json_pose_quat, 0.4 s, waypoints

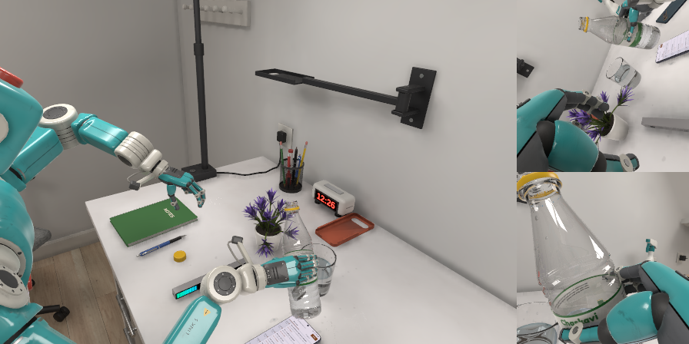R 515 -213 899, 84 28 -47, 51 -70 50, 50, tips 15 1 83, 12 61 84, 2 59 83, -9 58 80, -18 57 72. L 404 34 932, 18 -18 -97, -74 62 -25, 45, tips 10 -3 82, 15 -58 83, 4 -58 83, -7 -27 43, -14 -25 39. Camera 165 -572 1334, 51 73 -45, 83 -56 2
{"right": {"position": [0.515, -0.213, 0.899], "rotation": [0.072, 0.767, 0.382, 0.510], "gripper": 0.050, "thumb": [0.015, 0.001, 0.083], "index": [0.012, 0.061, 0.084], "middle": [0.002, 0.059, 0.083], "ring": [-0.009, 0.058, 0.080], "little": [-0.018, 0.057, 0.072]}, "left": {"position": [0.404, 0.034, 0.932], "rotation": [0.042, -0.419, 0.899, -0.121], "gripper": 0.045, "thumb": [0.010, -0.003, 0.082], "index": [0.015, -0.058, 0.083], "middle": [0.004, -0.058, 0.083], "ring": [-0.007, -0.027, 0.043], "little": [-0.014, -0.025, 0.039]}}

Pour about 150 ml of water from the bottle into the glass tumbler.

{"right": {"position": [0.482, -0.158, 0.903], "rotation": [-0.063, 0.719, 0.399, 0.565], "gripper": 0.035, "thumb": [0.012, 0.039, 0.076], "index": [0.013, 0.044, 0.084], "middle": [0.003, 0.047, 0.081], "ring": [-0.008, 0.054, 0.080]}, "left": {"position": [0.404, 0.033, 0.932]}}
